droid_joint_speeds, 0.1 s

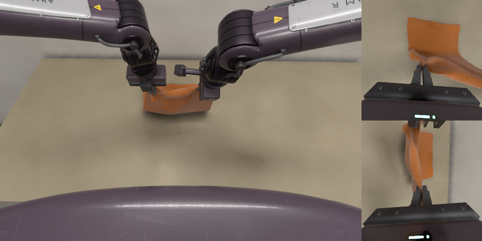R joints 120 28 -122 119 -55 -13 86, 503 -70 455, 47 10 -87, 88 0 48, 4. L joints 113 26 -119 103 -64 3 166, 516 100 424, 23 0 -97, -1 -100 0, 5. Torso joints 885. Base. Head 0 60. Camera 123 0 899, 49 0 -87, 0 -100 0

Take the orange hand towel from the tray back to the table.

[-0.08, 0.04, -0.04, 0.13, 0.02, -0.13, 0.07, 1.00, -0.09, 0.01, -0.01, 0.12, 0.02, -0.12, 0.09, 0.96, 0.001, 0.000, 0.000, 0.00, 0.00, 0.00]
